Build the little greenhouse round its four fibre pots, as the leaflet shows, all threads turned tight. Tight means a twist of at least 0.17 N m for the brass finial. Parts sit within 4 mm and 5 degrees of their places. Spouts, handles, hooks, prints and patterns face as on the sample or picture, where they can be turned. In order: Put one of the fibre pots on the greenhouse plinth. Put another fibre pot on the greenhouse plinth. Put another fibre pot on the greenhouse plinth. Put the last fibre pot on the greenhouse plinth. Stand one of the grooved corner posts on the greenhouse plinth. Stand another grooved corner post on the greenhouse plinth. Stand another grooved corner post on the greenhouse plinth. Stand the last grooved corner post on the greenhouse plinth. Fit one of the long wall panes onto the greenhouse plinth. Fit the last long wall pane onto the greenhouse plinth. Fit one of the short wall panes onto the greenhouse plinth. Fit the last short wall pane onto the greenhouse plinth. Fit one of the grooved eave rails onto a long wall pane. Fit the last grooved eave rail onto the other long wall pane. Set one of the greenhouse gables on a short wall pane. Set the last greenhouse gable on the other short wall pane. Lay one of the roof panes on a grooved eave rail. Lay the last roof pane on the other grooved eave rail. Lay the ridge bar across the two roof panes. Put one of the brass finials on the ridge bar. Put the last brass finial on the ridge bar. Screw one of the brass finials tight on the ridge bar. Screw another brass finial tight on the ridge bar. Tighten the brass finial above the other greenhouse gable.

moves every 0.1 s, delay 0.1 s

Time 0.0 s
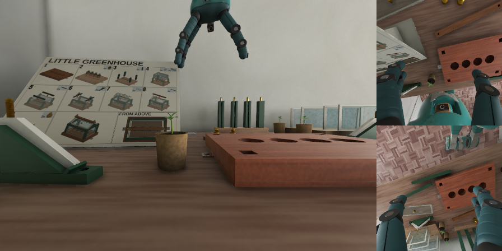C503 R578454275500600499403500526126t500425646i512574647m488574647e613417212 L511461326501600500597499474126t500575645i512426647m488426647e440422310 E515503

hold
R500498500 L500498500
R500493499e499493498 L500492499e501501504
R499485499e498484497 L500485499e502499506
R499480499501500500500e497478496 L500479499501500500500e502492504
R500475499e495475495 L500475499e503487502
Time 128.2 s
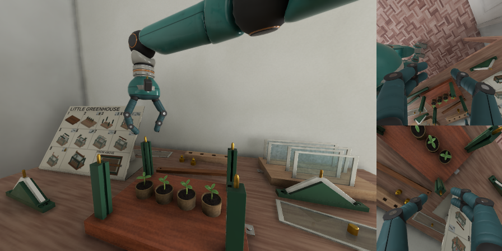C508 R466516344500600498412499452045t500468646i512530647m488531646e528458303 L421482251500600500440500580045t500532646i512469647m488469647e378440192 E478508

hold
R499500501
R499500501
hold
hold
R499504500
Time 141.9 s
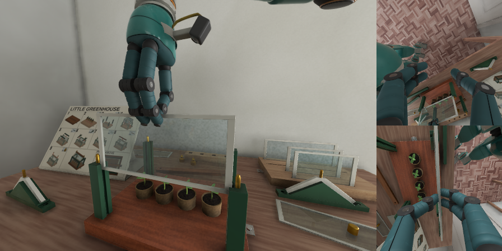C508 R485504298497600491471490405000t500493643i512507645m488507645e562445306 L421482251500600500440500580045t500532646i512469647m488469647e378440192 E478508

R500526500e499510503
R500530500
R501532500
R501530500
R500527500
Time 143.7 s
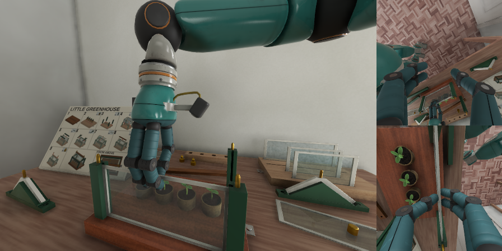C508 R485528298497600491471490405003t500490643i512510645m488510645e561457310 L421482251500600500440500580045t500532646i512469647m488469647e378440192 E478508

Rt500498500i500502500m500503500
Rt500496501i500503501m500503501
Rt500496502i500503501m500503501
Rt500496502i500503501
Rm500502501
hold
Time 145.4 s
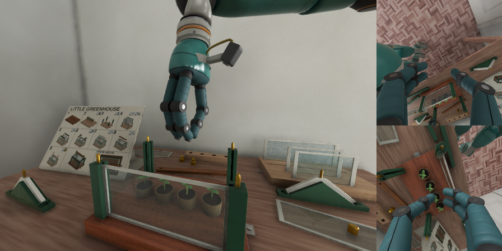C508 R504510309494600493431491429014t500484645i512515646m488515647e585446303 L421482251500600500440500580045t500532646i512469647m488469647e378440192 E478508

R554504530500539499500e545501481
R554503530500538499500e540501480
R554506530500538499500e535504481
R553504531501538499500e530503481
R554506531500539499500e525502482
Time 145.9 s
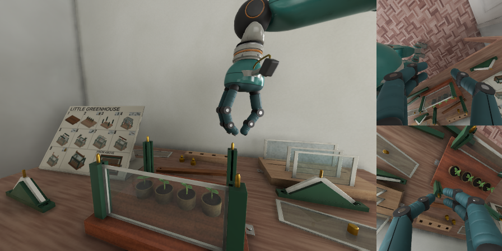C508 R531512324493600498401492487014t500484645i512515646m488515647e603447294 L421482251500600500440500580045t500532646i512469647m488469647e378440192 E478508

R554507530500539499500e522505484
R553507530500538499500e518504486
R553508531500538499500
R553507530500538499500
R553507530500538499500
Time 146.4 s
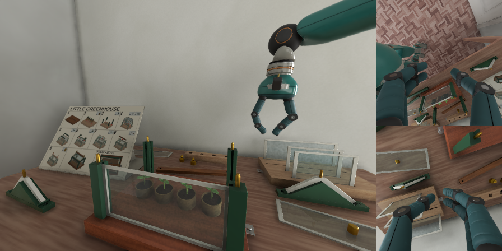C508 R560515341495600502418494557014t500484645i512515646m488515647e615449286 L421482251500600500440500580045t500532646i512469647m488469647e378440192 E478508

R553507530500538499500
R553508530500538499500
R553508530500539499500
R552508530500538499500e491505511
R548507528500535499500
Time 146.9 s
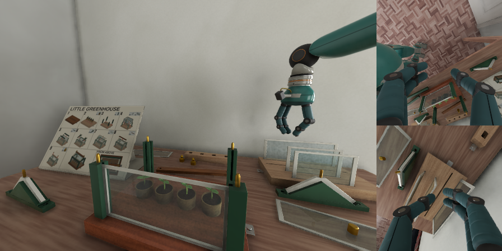C508 R590520358499600504478496597014t500484645i512515646m488515647e616453286 L421482251500600500440500580045t500532646i512469647m488469647e378440192 E478508

R541505525500530499500
R530504518501522499500
R519503511501514499500
R509501505
R502500502500502500500
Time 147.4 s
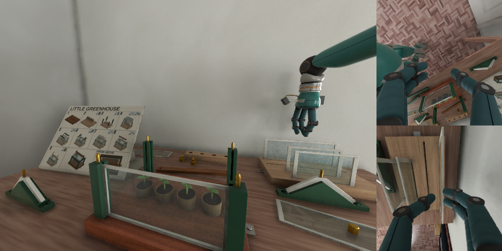C508 R610523370502600503527497596014t500484645i512515646m488515647e610457293 L421481251500600500440500580045t500532646i512469647m488469647e378440192 E478508

hold
hold
R498504502501499500500
R497509505
R497518505500499499500
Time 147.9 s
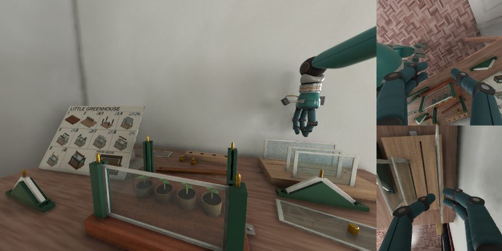C508 R610524371501600504529496596014t500484645i512515646m488515647e608458294 L421481251500600500440500580045t500532646i512469647m488469647e378440192 E478508

R497524503500499499500m500499500
R499521502t500504499i500498500m500497499
R500514501t500501500i500499501m500499500
R500507500t500503499i500498500m500497499
Rt500499500i500499500m500500501
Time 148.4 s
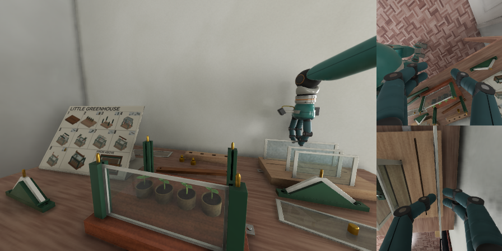C508 R609534372502600504528496596011t500486645i512514647m488514646e607462296 L421481251500600500440500580045t500532646i512469647m488469647e378440192 E478508

Rm500501500
Rt500503501i500496500m500497500
Ri500495500m500495500
Rt500504500i500495500
Rt500505500i500495500m500495500
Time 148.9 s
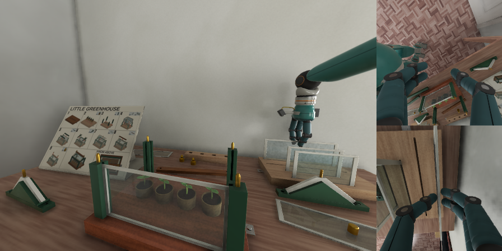C508 R609534372502600504528496596005t500488646i512510647m488511647e608462296 L421481251500600500440500580045t500532646i512469647m488469647e378440192 E478508

Rt500505500i500495500m500495500
Rt500501500i500499500m500499500
Rt500512493i500491495m500491495
Rt500523486i500482490m500482490
Rt500530480i500476486m500477486
Rt500528481i500477487
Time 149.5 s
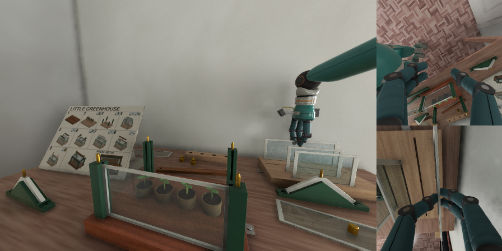C508 R609534372502600504528496596000t500492645i512507646m488507646e608462296 L421482251500600500440500580045t500532646i512469647m488469647e378440192 E478508

Rm500477488
Ri500477487
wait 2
R500496500
R500491500
R500480499
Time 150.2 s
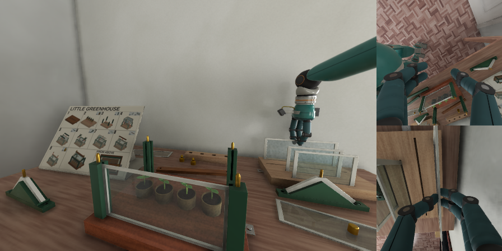C508 R609533372502600504528496596000t500492644i512507646m488507646e608462296 L421481251500600500440500580045t500532646i512469647m488469647e378440192 E478508

R498469499500499501500e499485497
R494458498500495501500
R488453495500490500500
R475459491500480500500
R461468488500470500500
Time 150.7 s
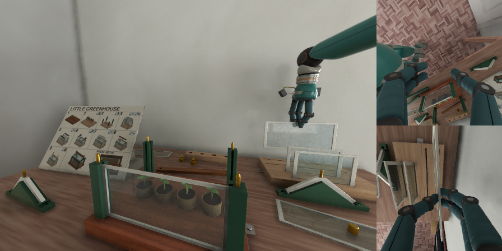C508 R605513371501600505517495598000t500493644i512507646m488507646e608454294 L421481251500600500440500580045t500532646i512469647m488469647e378440192 E478508

R451476485501461500500
R444482483501455500500e501488495
R441485482500453500500
R440485482500453501500
R441485483501453501500
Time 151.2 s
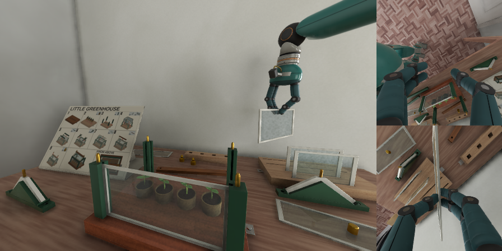C508 R573500361496600505434494575000t500493644i512507646m488507646e608447291 L421481251500600500440500580045t500532646i512469647m488469647e378440192 E478508

R442485483501453501500
R441485482500453501500e480492510
R440485482500453501500e476491511
R441484482500453502500e472493514
R441486483500453501500e467496516
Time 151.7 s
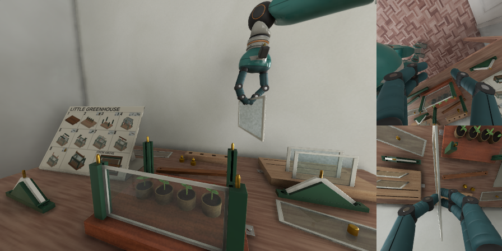C508 R540492350491600500400491495000t500493644i512507646m488507646e597444297 L421482251500600500440500580045t500532646i512469647m488469647e378440192 E478508

R440484483500452501500t500527483i500476487m500476487e463496515
R441484482500453502500e459495514
R441486482500453501500e454497513
R443487483500455501500e452497510
R450495485500460501500e456500508
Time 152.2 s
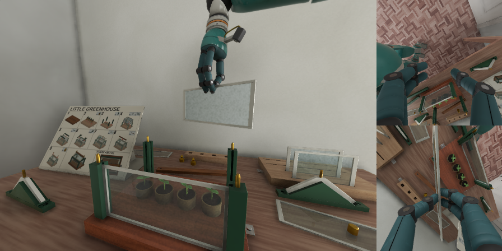C508 R508484340493599492441489420000t500493644i512507646m488507646e573441304 L421482251500600500440500580045t500532646i512469647m488469647e378440192 E478508

R460506488500468501500e465504506
R476516493500480501500
R488523497500490501500
R496521499500496500500
R499514500
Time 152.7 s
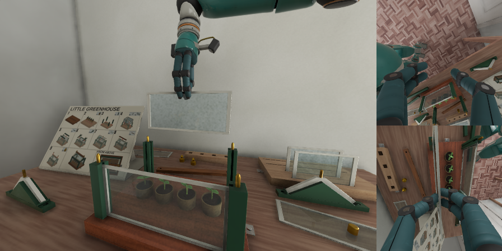C508 R496492336495599489472488405000t500493644i512507646m488507646e563446307 L421482251500600500440500580045t500532646i512469647m488469647e378440192 E478508

R500507500
hold
hold
hold
R502502500500500501500
R503504500500500502500
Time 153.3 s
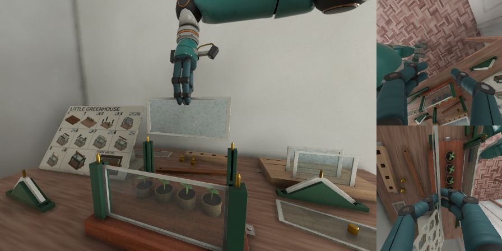C508 R496494336495599489472488405000t500493644i512507646m488507646e564447307 L421482251500600500440500580045t500532646i512469647m488469647e378440192 E478508

R504507500500500502500
R504509500500500502500
R502510499
R501509500
R501507500
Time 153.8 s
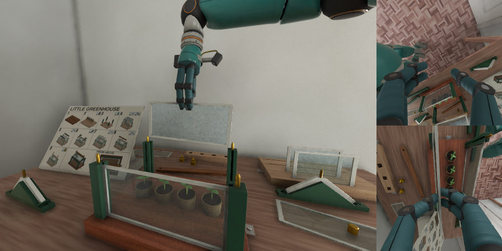C508 R497498336492599489473487405000t500493644i512507646m488507646e568449307 L421482251500600500440500580045t500532646i512469647m488469647e378440192 E478508

R501505500
R501504500
R501505500
R499505500499500499500
R497504501499500497500
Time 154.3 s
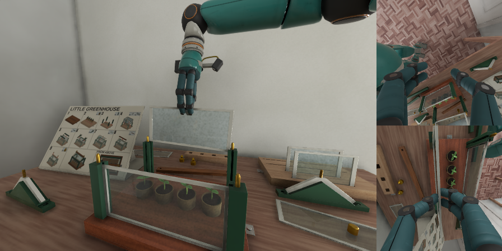C508 R498501336492599489473487405000t500493644i512507646m488507646e568451308 L421482251500600500440500580045t500532646i512469647m488469647e378440192 E478508

R497502501499500497500
R497500501500500498500
R498500500
R500500500500500499500
R500500500
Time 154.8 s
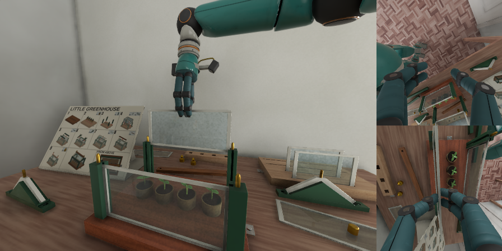C508 R497502336496599488472487405000t500493644i512507646m488507646e565451308 L421482251500600500440500580045t500532646i512469647m488469647e378440192 E478508

hold
R500501500
R500505500
R500511500t500526484i500475486e501501500
R500519500
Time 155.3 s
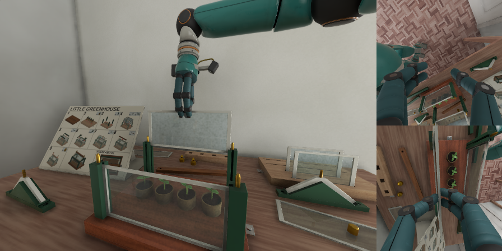C508 R497503337496599488472487405000t500493644i512507646m488507646e565451308 L421482251500600500440500580045t500532646i512469647m488469647e378440192 E478508

R500525500
R500531500
R500531500
R500529500
R500527500
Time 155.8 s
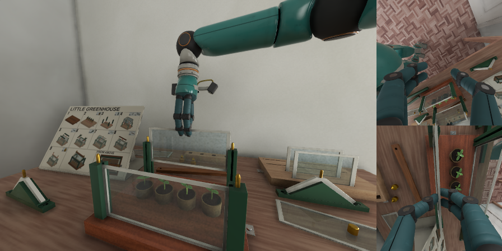C508 R497518336496599488472487405000t500492644i512507646m488506646e566457310 L421482251500600500440500580045t500532646i512469647m488469647e378440192 E478508

R500522500e500508501
R500516500e499504501
R500509500
R500506500
R500501501
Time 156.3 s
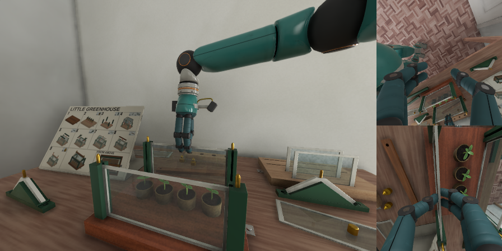C508 R497528336496599488472487405000t500492644i512507646m488506646e566462310 L421482251500600500440500580045t500532646i512469647m488469647e378440192 E478508

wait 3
Rt500514493i500487494m500487494
Rt500499500i500499500m500499500
Rt500498500i500501500m500501500
Rt500498500i500503500m500503500
Rt500498500i500503500m500503500
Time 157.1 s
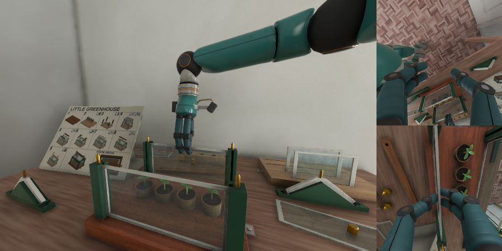C508 R497528336496599488472487405001t500490645i512508647m488508647e566462310 L421482251500600500440500580045t500532646i512469647m488469647e378440192 E478508

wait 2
Ri500502500m500502500
Rt500499500
Rt500498500m500502500
Ri500501500
hold
Rt500499501
R500497500
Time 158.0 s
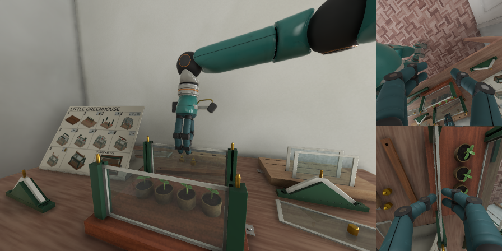C508 R497528336496599488472487405009t500486645i512513647m488513647e566462310 L421482251500600500440500580045t500532646i512469647m488469647e378440192 E478508

R500492500
R501481500
R503470499
R511467500t500497500i500503500m500503500
R523472502
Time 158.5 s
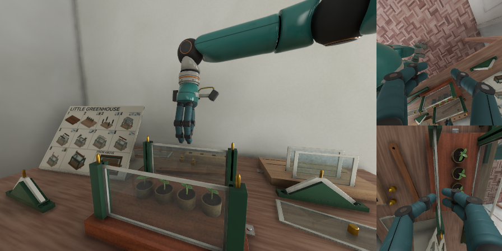C508 R498518336496599488472487405010t500486646i512513647m488513647e567459310 L421482251500600500440500580045t500532646i512469647m488469647e378440192 E478508

R538483504e531489493
R552495506e542493490
R559504506501500499500e547499488
R562508506e547502485
R562508507501500499500e544501482
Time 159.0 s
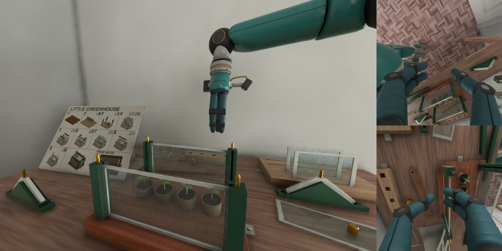C508 R523514339496599489472489405016t500483646i512515647m488516647e585454305 L421482251500600500440500580045t500532646i512469647m488469647e378440192 E478508

R563506507
R563509506501500499500
R562508506
R562507507501500499500
R563507507
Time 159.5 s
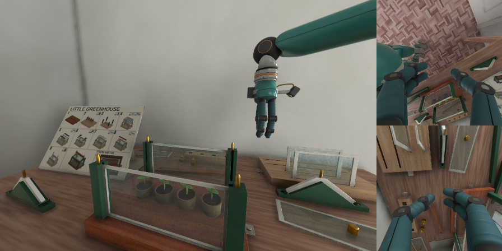C508 R561518343497600491472491404016t500483646i512516647m488516647e611456291 L421482251500600500440500580045t500532646i512469647m488469647e378440192 E478508

R562507506501500499500e523497478
R562507506
R560507506502500500500
R556507506
R544506505501500499500
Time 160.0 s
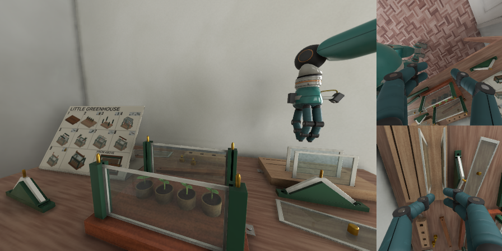C508 R591522347497600493472493404016t500483646i512516647m488516647e620455282 L421482251500600500440500580045t500532646i512469647m488469647e378440192 E478508

R529504503
R516502501
R506500501
hold
hold
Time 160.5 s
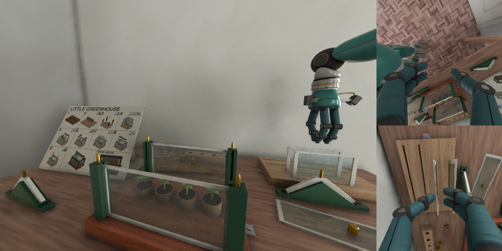C508 R603523348498600494472493404016t500483646i512516647m488516647e623456280 L421482251500600500440500580045t500532646i512469647m488469647e378440192 E478508

R499505502
R499510504501500499500
R499517504
R499522502t500502500m500499500
R499520501t500505498i500497499m500497499
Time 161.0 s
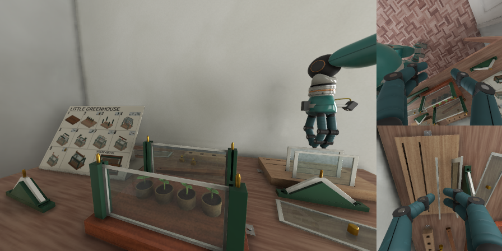C508 R602530349499600494472494404015t500483646i512516647m488516647e622458281 L421482251500600500440500580045t500532646i512469647m488469647e378440192 E478508

R500513501t500501500i500499500m500499500
R500506500t500504498i500497499m500497499
Rt500499500i500500501m500500501
hold
Rt500502501i500497500m500497500
Ri500494500m500494500
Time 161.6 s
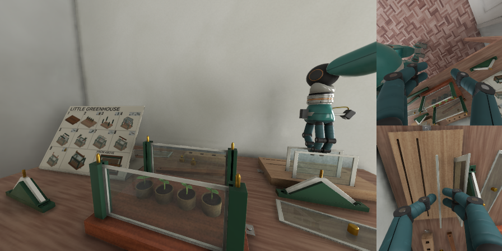C508 R602534349499600495472495404011t500486645i512514647m488514647e622459282 L421482251500600500440500580045t500532646i512469647m488469647e378440192 E478508

Rt500504501
Rt500505500i500495500m500495500
Rt500505500i500494500m500494500
Rt500501499i500499499m500499499
Rt500512494i500491495m500490495
Rt500523486i500482490m500482490
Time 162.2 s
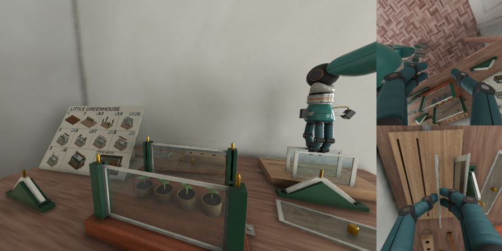C508 R602534349499600495472495404001t500490646i512508647m488508647e622459282 L421482251500600500440500580045t500532646i512469647m488469647e378440192 E478508

Rt500530480i500476487m500476487
Rt500529481m500477487
hold
Rt500528482i500478488
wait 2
R500497500
R500491500
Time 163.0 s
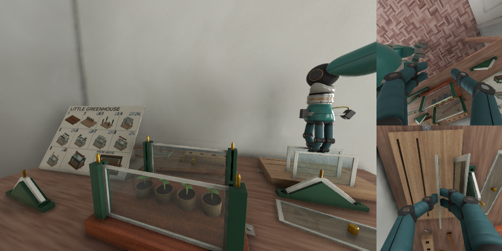C508 R602533349499600494472494404000t500492644i512506646m488506646e622459282 L421482251500600500440500580045t500532646i512469647m488469647e378440192 E478508

R500480500
R498470500
R492460499500502500500
R486453497499505500500e497488499
R477450496499507500500e494487502
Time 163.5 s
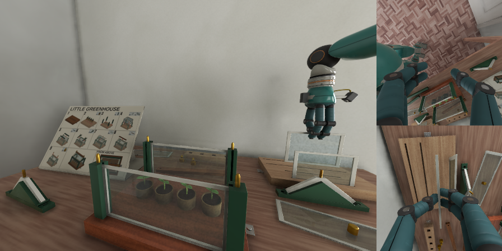C508 R599515349499600495468494405000t500492644i512506646m488506646e622454281 L421482251500600500440500580045t500532646i512469647m488469647e378440192 E478508

R468452495500510500500e492488505
R459461494499513500500e489490508
R452468493499515500500
R447479492499516500500
R442487491500518501500
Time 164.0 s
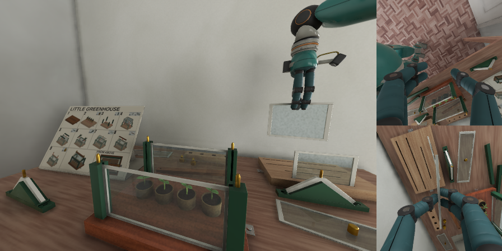C508 R576495345498600494446494416000t500492644i512506646m488506646e615449285 L421482251500600500440500580045t500532646i512469647m488469647e378440192 E478508

R440491491500519501500
R439492491499520501500e475493518
R439492491499520501500e472491518
R439492491500520500500e469491518
R438493490500520500500e466493518
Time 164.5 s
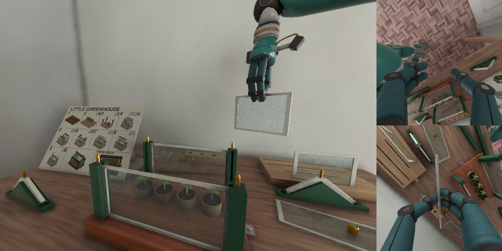C508 R546491341496600495422494438000t500492644i512506646m488506646e605446293 L421482251500600500440500580045t500532646i512469647m488469647e378440192 E478508

R438491491500520501500e463492516
R440493491500520501500e461492514
R439495490500520501500e458493513
R439496491500519501500e455493511
R439496491500519501500e452492508
